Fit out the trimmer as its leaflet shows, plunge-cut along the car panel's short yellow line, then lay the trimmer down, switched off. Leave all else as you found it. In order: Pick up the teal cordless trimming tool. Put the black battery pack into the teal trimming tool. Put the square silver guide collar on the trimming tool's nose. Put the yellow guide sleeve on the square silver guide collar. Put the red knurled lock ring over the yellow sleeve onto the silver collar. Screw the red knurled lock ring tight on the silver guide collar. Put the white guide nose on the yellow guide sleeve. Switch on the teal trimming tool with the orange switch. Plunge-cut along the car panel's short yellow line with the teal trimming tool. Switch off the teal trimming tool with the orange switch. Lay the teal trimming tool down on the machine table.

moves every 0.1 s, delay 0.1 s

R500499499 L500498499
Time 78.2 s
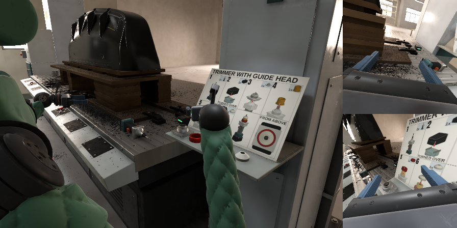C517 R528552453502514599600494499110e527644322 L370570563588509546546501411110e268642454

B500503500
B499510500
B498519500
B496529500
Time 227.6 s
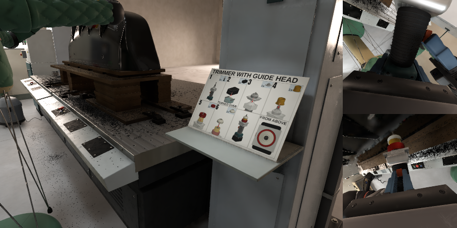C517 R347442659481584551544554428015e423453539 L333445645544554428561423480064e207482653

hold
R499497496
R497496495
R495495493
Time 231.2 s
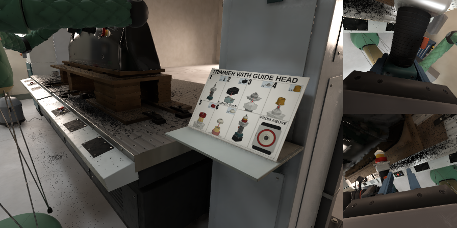C517 R390449605496591542539540417036e458460494 L352470617525570433548431446064e228491657

R536514458497503497500e518495448 L524528463510512497500
R535513459497503497500e515499451 L524526464510511497500
R534513459497503497500e512509456 L524527465509511497500
R534515459496503497500e510511457 L526528466509511497500
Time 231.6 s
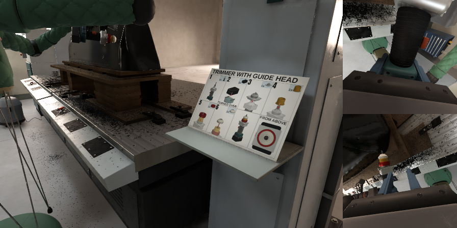C517 R406456588502592538537535414036e466459472 L363484601514578439536439429064e245497658

R535516459496503497500 L526529468509510498500
R534516459497503498500 L526530469510510498500
R533515457497502498500 L527531469509511497500
R532516456497503497500 L528531469509511497500
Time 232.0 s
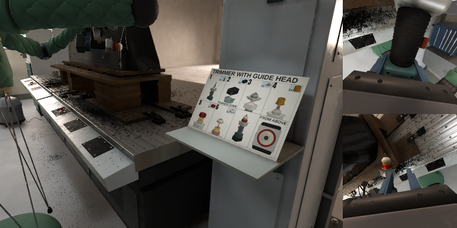C517 R421463571507594533534529411036e469463451 L374499588505585448523449417064e264503656

R530516456497503497540 L527531471509511497500
R529516456497503497540 L527531473509511497500
R528518456496503497540 L527533474508510497500
R526518457496503497531 L528533476508510497500
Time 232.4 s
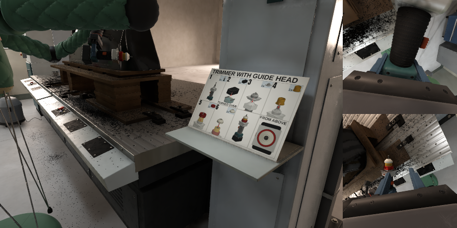C517 R435471552512595529532524408059e470468429 L387515575499591460507460409064e283508651

R525518456497503497500 L528534477509510496500
R524518457497503497500e491506450 L528534478508510496500
R524519455497503497500 L527535478508510497500e536511481
R523518456497503498500e486507453 L527534479508510497500e536508479
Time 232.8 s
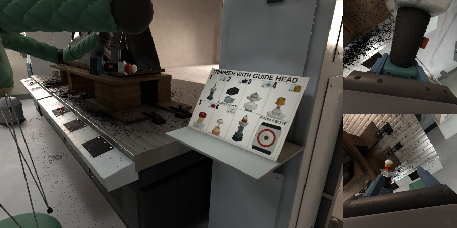C517 R447480533518595524529518406090e467471406 L400532564495596472492471405064e300513644

R521517456497502498500e485507456 L528531478508510496500e535505478
R521521456497502497500 L528535478508510497500e535509477
R522518456497503497500 L528533479507510497500e535507476
R522519455497503497500 L528534478507510497500e535507475
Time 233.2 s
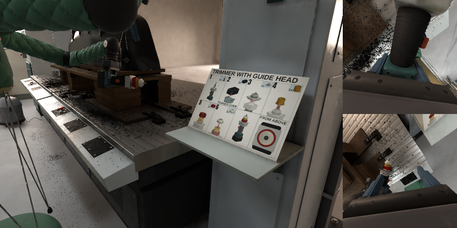C517 R458489514522596520526514404090e459472383 L412549554492599485477484404064e315516635

R522519455497503497500 L528535479507510497500e534506474
R522519455497503497500 L527535480507509496500e532507473
R522518456497503497500 L523533483506507496500e525509475
R522518455497503497500 L519532486504506497500e520510477
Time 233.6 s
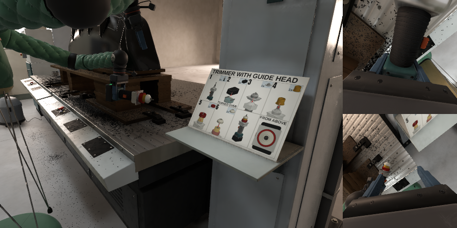C517 R468498494526595514522509403090e449471363 L425567545492600498463495407064e329519625

R521518456497503498500 L514528490502504498500e515510481
R521518457497503498500 L511525493501502497500e511511484
R521517459497503497500 L509526494501502497500e509512485
R517513465498502497500 L508525496e507512485
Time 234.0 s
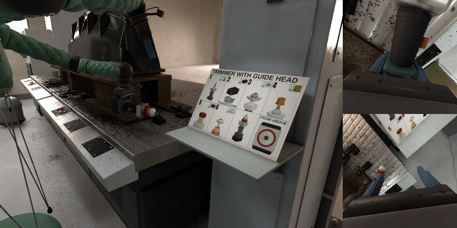C517 R479507475530595509518504402090e436468347 L432582540493600504456500410064e336523616

R513512471498501498500 L507527496e506513485
R509507480499501499500 L506527497499500498500e505513486
R504503489499501499500 L505523498e504512488
R501500496 L503516499e503510490
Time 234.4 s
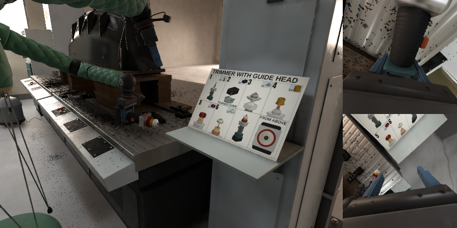C517 R486512462533594506516501401090e428465339 L435596538493600505455501411064e338528611

L501507500e502507493
L500500500e502503496
Le503501497
hold
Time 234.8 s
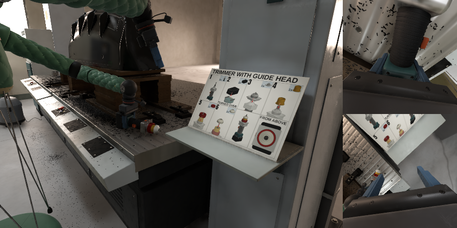C517 R486513461533594505515500401090e428465338 L436603537493600505455501411064e338531609

hold
R498498500 L499494500498500498500
hold
R497498501
